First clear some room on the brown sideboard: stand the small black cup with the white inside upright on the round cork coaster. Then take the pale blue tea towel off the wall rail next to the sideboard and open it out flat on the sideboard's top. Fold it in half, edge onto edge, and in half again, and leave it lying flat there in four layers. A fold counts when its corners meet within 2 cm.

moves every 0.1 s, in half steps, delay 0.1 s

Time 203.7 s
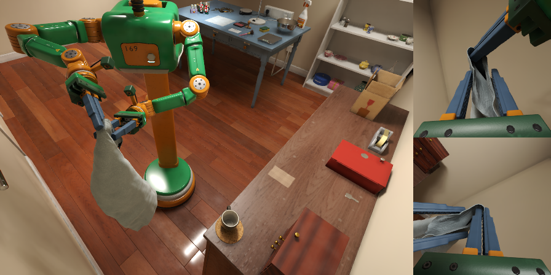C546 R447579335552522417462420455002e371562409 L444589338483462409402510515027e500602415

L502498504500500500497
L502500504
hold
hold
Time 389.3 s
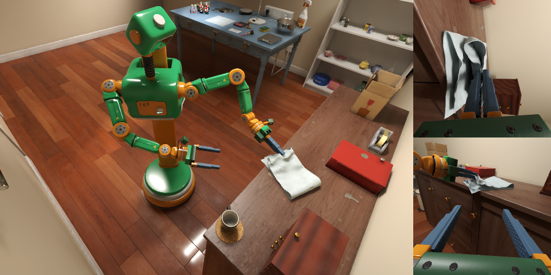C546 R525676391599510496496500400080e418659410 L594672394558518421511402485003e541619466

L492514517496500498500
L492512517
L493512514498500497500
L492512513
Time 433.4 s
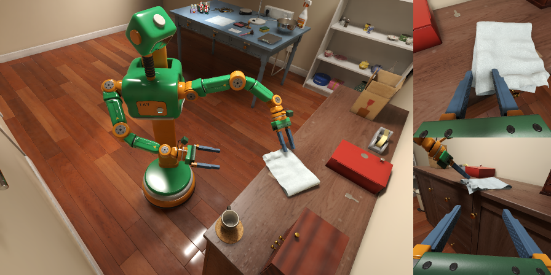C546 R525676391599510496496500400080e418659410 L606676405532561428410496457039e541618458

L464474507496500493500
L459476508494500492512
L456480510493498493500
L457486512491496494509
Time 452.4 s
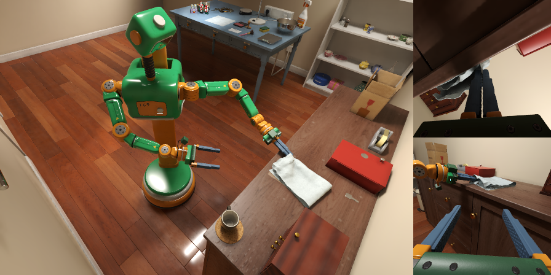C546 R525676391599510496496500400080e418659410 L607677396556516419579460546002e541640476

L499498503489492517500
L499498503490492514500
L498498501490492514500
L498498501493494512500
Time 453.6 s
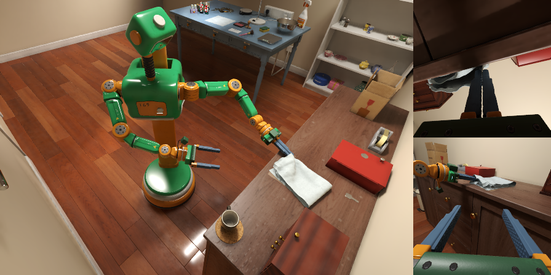C546 R525676391599510496496500400080e418659410 L607677396560518422580480556002e541641477

L497498502494496506500
L498498501491496511500
L498498501488496515500
L498498504487494516500
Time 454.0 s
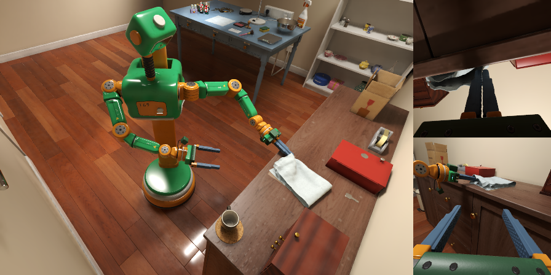C546 R525676391599510496496500400080e418659410 L608677396560517422580488559002e541641477

L498498504487494516500
L499498503487494516500
L499498503487494516500
L498498504487494516500e496516505
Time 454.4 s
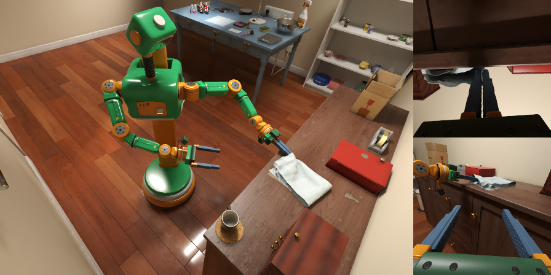C546 R525676391599510496496500400080e418659410 L608677397562517423577504563002e541642477

L498498504487496516500
L497498502487496516500
L497500502487494516500
L496498501489496512500
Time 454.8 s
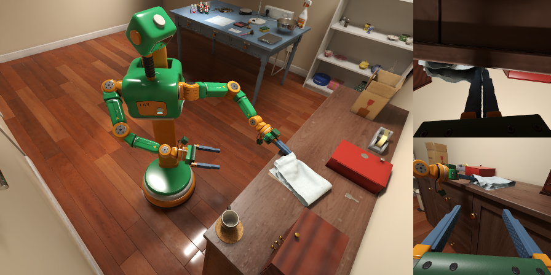C546 R525676391599510496496500400080e418659410 L609677397563517424573520565002e540645478

L498498501493498507500
hold
hold
L496496501
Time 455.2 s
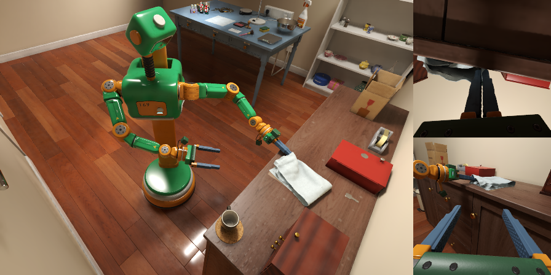C546 R525676391599510496496500400080e418659410 L609677397563517424571527565002e539648479

hold
hold
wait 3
L494496502
hold
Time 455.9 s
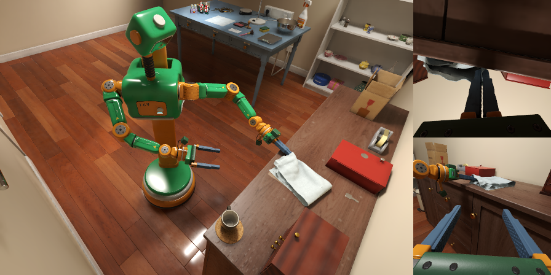C546 R525676391599510496496500400080e418659410 L609677397563517424571527565002e539648479

hold
hold
L497498502502500499500
L497498502503500498500
L499498503504502495500e497510499
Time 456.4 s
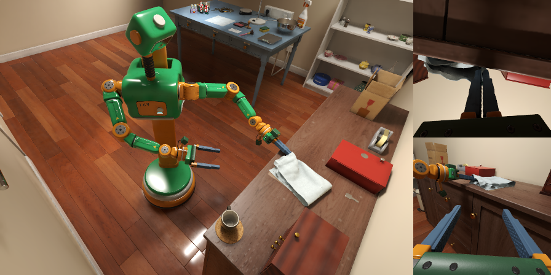C546 R525676391599510496496500400080e418659410 L609677397563517424571526565002e539647479

L499498503506502494500e496516501
L498498504507502493500
L498496504506502491500
L498496504508502490500e497510502
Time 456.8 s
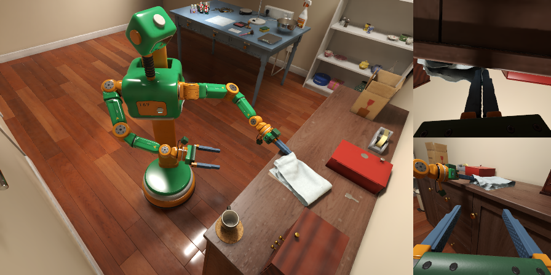C546 R525676391599510496496500400080e418659410 L609677398563518424573520565002e539649479

L498498504509502489500
L498498504509502489500
L498498504510504486500e494514502
L497498502512504485500e493522500
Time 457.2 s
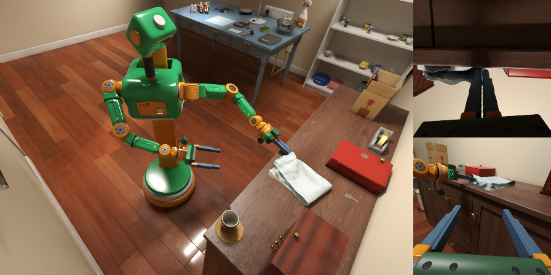C546 R525676391599510496496500400080e418659410 L609677398563518424575509565002e538650480

L497498502512502485500
L497498502512504485500
L498498504513504487500
L498498504509502489500
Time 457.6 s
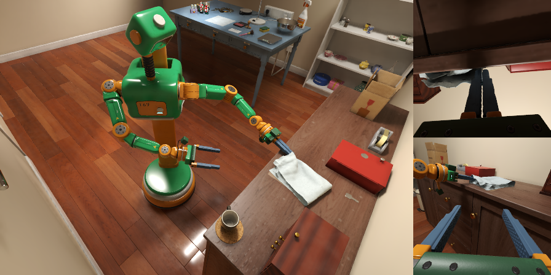C546 R525676391599510496496500400080e418659410 L610677399563518424578495563002e537653480

L497498502504502492500e496512498
L496498501502502496500
L496498501502500499500
hold
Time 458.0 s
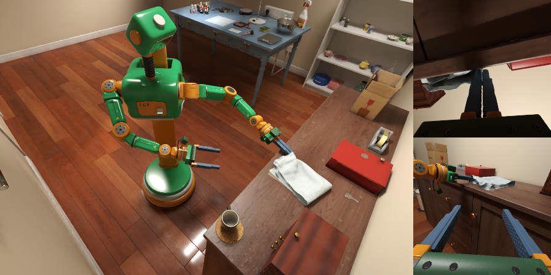C546 R525676391599510496496500400080e418659410 L610677399562517424578487561002e537654480

hold
hold
L498498501e498508497
L499498503e492526496
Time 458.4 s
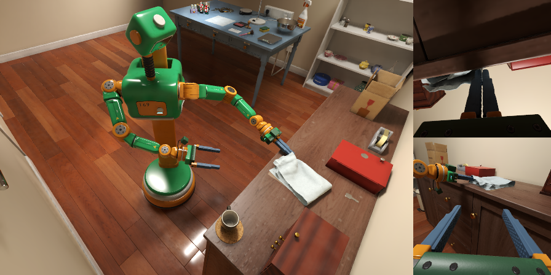C546 R525676391599510496496500400080e418659410 L610677399562518424578487561002e537653480

L499498503e486540493
L499500503
L499500503499500498500
L499500503
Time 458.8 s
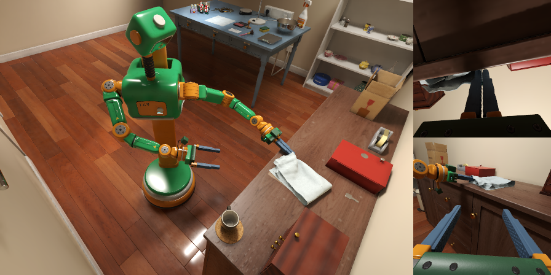C546 R525676391599510496496500400080e418659410 L611678399563518424578486561002e535660479

L499502503
L499502503
L499502503
L499502503
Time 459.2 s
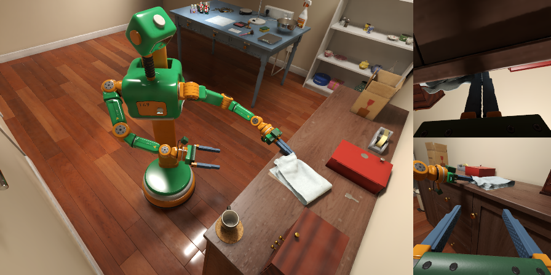C546 R525676391599510496496500400080e418659410 L611678400563517424578486561002e534663478

hold
L498498501
hold
hold
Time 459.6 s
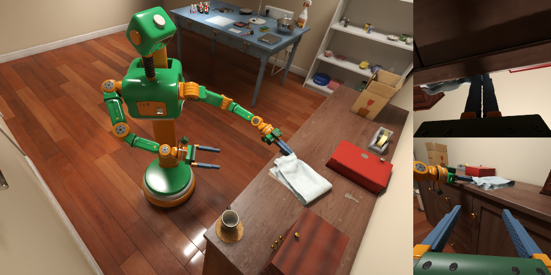C546 R525676391599510496496500400080e418659410 L612679400563517424578486561002e533664477

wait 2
L497498502
L497502502
L497504502
L497504502
L498504501
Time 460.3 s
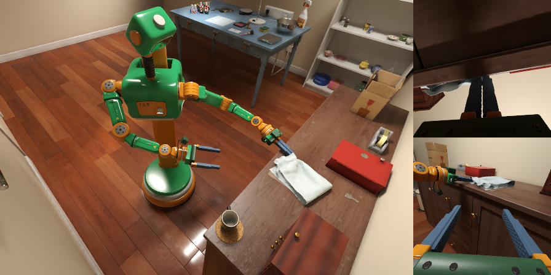C546 R525676391599510496496500400080e418659410 L612679400563517424578486562002e533665476

L499504503
L498498501500500500500
hold
hold
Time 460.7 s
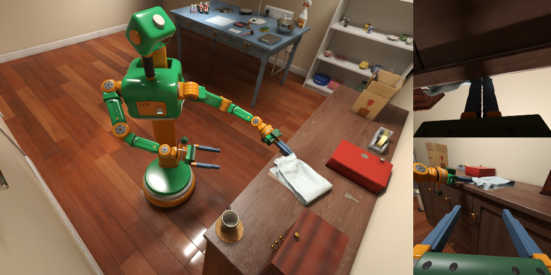C546 R525676391599510496496500400080e418659410 L612680400563517424578487562002e533666476

hold
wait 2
L497500502500500500510
L497500502501500502505
L498498501501502502505
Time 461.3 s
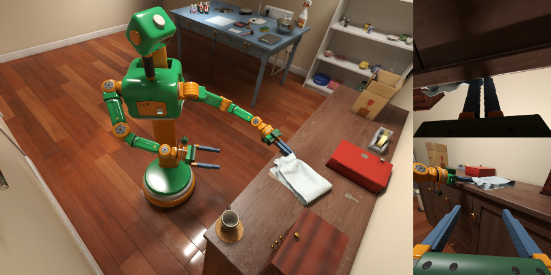C546 R525676391599510496496500400080e418659410 L612680400563517424578487562012e532666476

L498498501
L498498501500500500503
L497496502
hold
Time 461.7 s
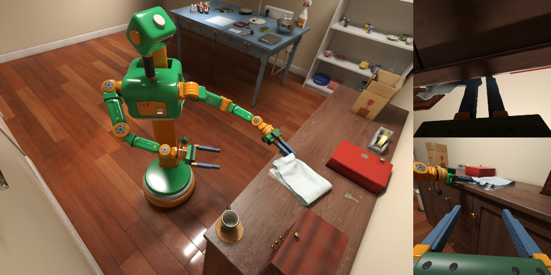C546 R525676391599510496496500400080e418659410 L612680400562517424578487561013e533666476

hold
L493496504
L491494511
L485494517
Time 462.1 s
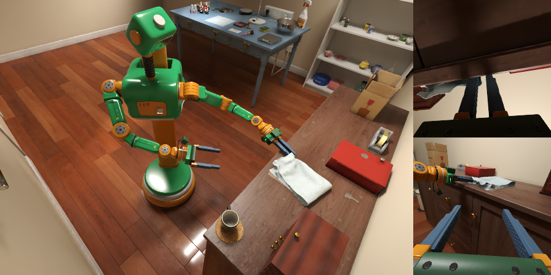C546 R525676391599510496496500400080e418659410 L612679401562517424578487561013e533665477

L482492519
L480492520
L482492517504500495500
L484492513511502488500
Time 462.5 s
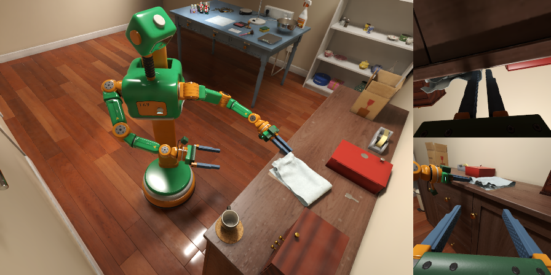C546 R525676391599510496496500400080e418659410 L608678405563518424578486561013e531663483

L484492508517506482500
L484492506521508477500e498492511
L486494504524506475500e497498507
L488494503524506475500e493504504
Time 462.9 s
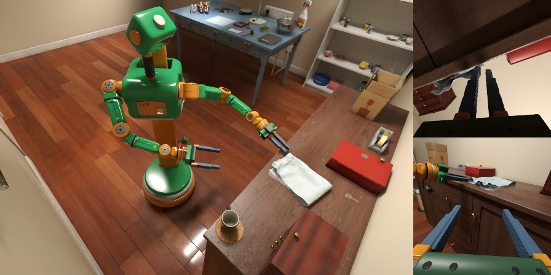C546 R525676391599510496496500400080e418659410 L606677407562519424577466554013e531659487

L488494503524508475500
L486494504524508475500
L488494503524508475500
L489494502524508475500
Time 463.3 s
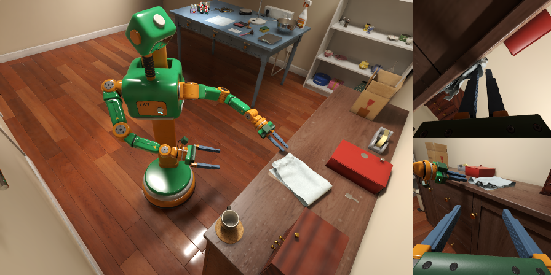C546 R525676391599510496496500400080e418659410 L604676407562521424570443542013e529660488

L491496501524508475500
L491496501524508475500
L493494500524510475500
L493494500524510475500
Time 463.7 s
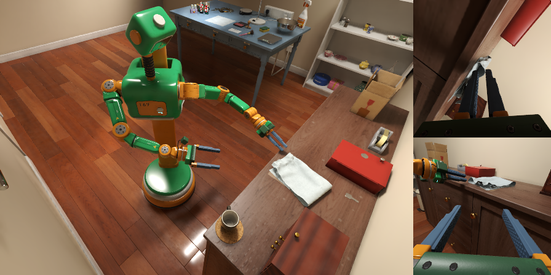C546 R525676391599510496496500400080e418659410 L602676407562523425559423525013e529659489

L494496502524508475500
L494496502524508475500
L494496502524510475500
L494496502524510475500
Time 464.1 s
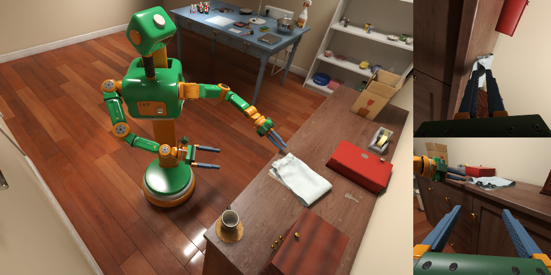C546 R525676391599510496496500400080e418659410 L601675407561525425543410505013e530656490

L491496501524508475500
L491496501524508475500
L494496502522508478500
L496496501517506482500
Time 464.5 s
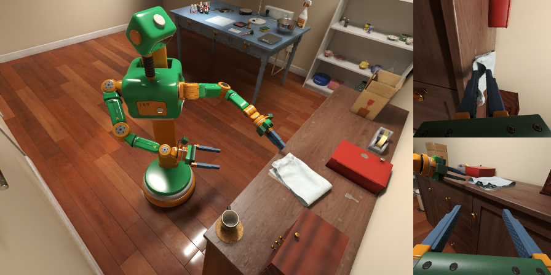C546 R525676391599510496496500400080e418659410 L600674407561528426525404485013e530654491

L496496501509504489500
hold
hold
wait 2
L499500503
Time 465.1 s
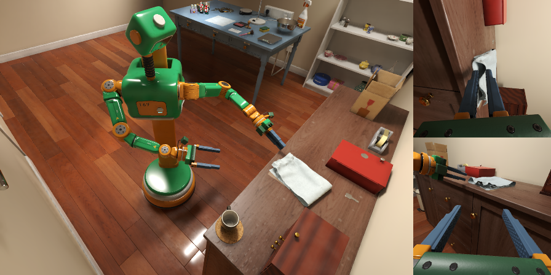C546 R525676391599510496496500400080e418659410 L600674407561528426518404478013e530653491

hold
hold
L498498501502500499500
L498498501504502495500
L500496500507506493500
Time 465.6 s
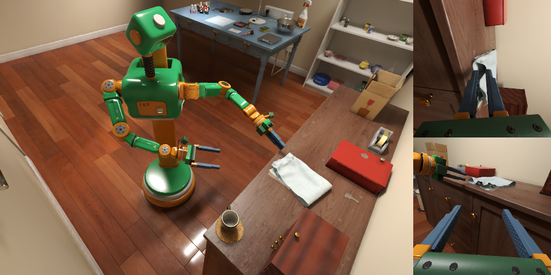C546 R525676391599510496496500400080e418659410 L600674407561528426518404478013e531653491

L500494500514508486500
L502492499520510480500
L502490499523512477500
L503490501524512479503
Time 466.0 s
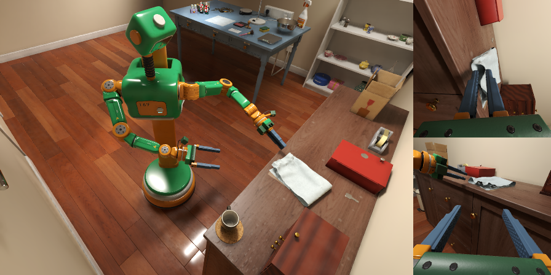C546 R525676391599510496496500400080e418659410 L600673407560530426506406467013e532648491

L503490501523512477500
L502490499525514476500
L503490498525514476500
L503490498523512477500
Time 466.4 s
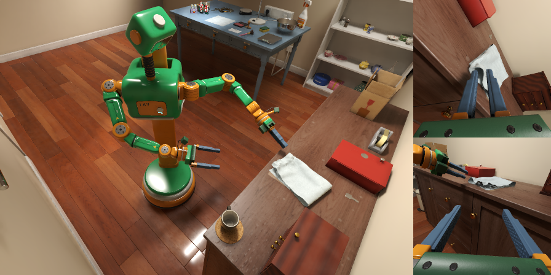C546 R525676391599510496496500400080e418659410 L601672406558534426486415450016e535640490

L503490501523512477500
L503492498523514477500
L505492497523514477500
L505494497523516477500
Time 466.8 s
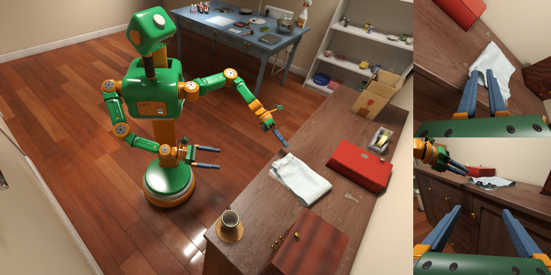C546 R525676391599510496496500400080e418659410 L603670405557538427467429437016e537632487

L506496494522516478500
L506496494522516478500
L506496494522516478500
L506496494522516478500
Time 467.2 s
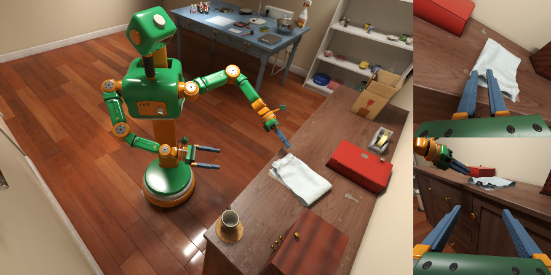C546 R525676391599510496496500400080e418659410 L604670404554542427448449432016e538624482

L506496494523518477500
L506496494523518477500
L506496494522516478500
L506496494522516478500
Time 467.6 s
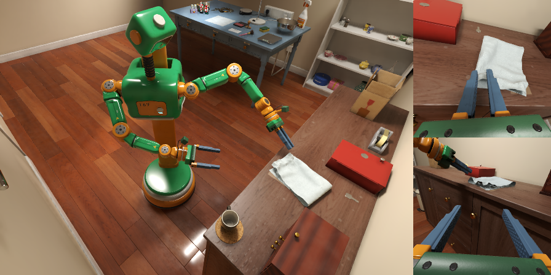C546 R525676391599510496496500400080e418659410 L606669402552546428432471432016e539619475

L506496494522516478500
L504498495520514480500
L503498498514510486500
L502496499509508492500
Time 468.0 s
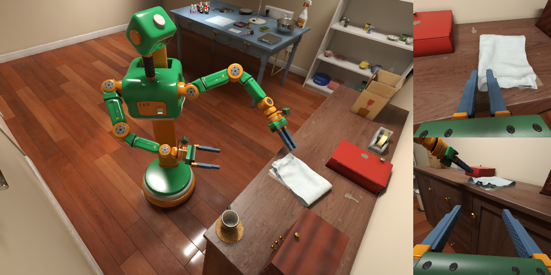C546 R525676391599510496496500400080e418659410 L608669401551550430422494438016e539616470

L498498501504504495500
hold
hold
L498504501
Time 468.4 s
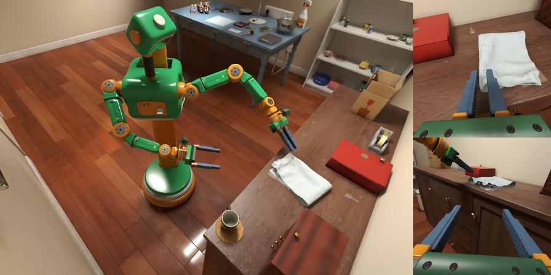C546 R525676391599510496496500400080e418659410 L608669400551550430419500441016e539616469

L500508500
L501514502
L501518502
L502518499499500498500
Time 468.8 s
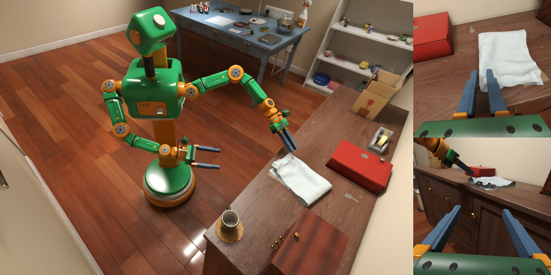C546 R525676391599510496496500400080e418659410 L609671400551550430419500441016e540618469

L501514494
L500512493
L500510493
L501510494
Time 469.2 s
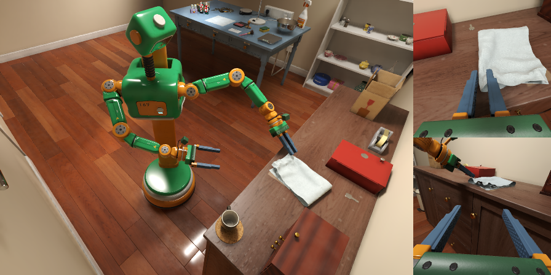C546 R525676391599510496496500400080e418659410 L609675398551550430419500441016e541621468

L501510494
L499508496
L498508497
L496508498
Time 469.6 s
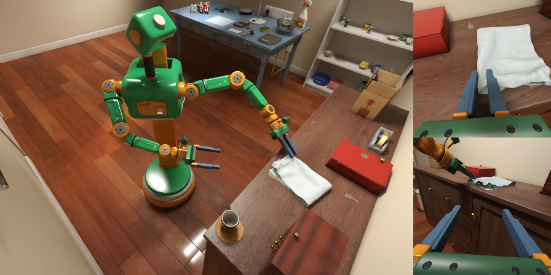C546 R525676391599510496496500400080e418659410 L610677397551550430419500441016e542624466

hold
L497500502
L497500502
hold
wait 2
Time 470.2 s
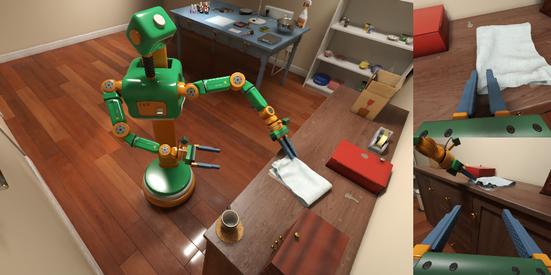C546 R525676391599510496496500400080e418659410 L610679396551550430419500441016e543625466

L497504502
L497508502
L497510502
L498510504
L497510502
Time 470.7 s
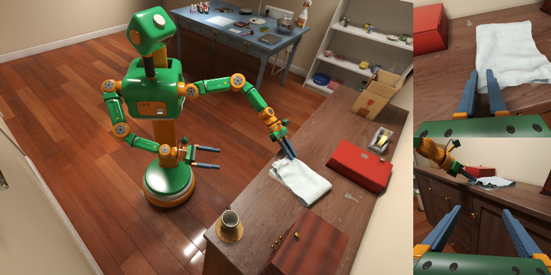C546 R525676391599510496496500400080e418659410 L610680396551550430419500441016e543626466

L495510503
L497500502500500500500
hold
hold
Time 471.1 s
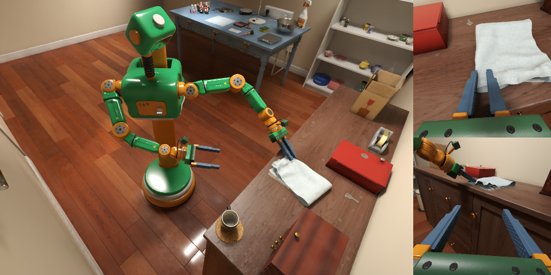C546 R525676391599510496496500400080e418659410 L610681396552549430419500441016e543627466

hold
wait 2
L497500502
L495496503
L495490503501498502503
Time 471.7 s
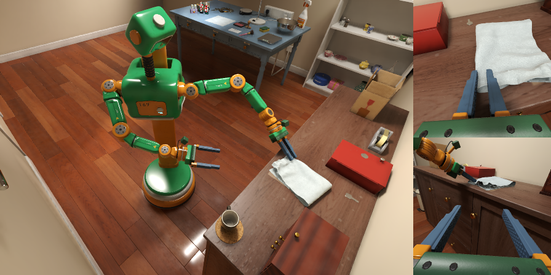C546 R525676391599510496496500400080e418659410 L610681396551549430419500441016e543627466

L493482504
L489474505500500500516
L481470503501500502500
L472466504504500502517
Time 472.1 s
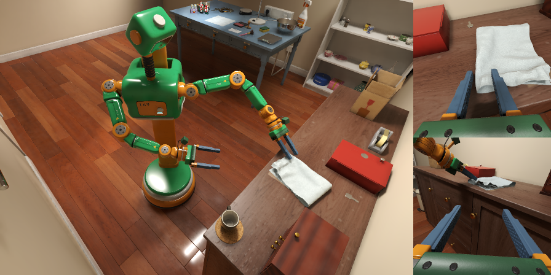C546 R525676391599510496496500400080e418659410 L609677397552551431420500440035e542623466

L467464505
L467464505501500502508
L473472503
L482482502501502502500
